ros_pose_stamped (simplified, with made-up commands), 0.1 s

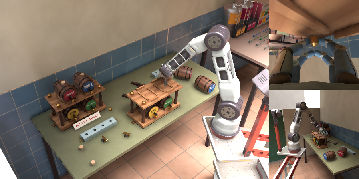R 607 -407 218, -13 -76 -63, 99 -16 -1, 19, tips 18 -16 147, 18 18 147, -18 6 143, -18 -6 143. Base. Camera 925 1134 1329, -5 -78 -63, -100 6 0
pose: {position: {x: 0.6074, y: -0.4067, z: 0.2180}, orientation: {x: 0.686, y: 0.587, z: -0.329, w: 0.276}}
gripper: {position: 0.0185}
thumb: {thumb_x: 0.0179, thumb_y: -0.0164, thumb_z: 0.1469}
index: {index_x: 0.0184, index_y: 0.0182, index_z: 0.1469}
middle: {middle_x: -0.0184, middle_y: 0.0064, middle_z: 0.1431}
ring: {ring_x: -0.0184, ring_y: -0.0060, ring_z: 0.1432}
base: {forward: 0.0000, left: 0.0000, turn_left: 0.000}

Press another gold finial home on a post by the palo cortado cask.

pose: {position: {x: 0.6073, y: -0.4068, z: 0.2171}, orientation: {x: 0.687, y: 0.587, z: -0.329, w: 0.275}}
gripper: {position: 0.0189}
thumb: {thumb_x: 0.0180, thumb_y: -0.0165, thumb_z: 0.1466}
index: {index_x: 0.0184, index_y: 0.0186, index_z: 0.1468}
middle: {middle_x: -0.0184, middle_y: 0.0078, middle_z: 0.1432}
ring: {ring_x: -0.0184, ring_y: -0.0074, ring_z: 0.1433}
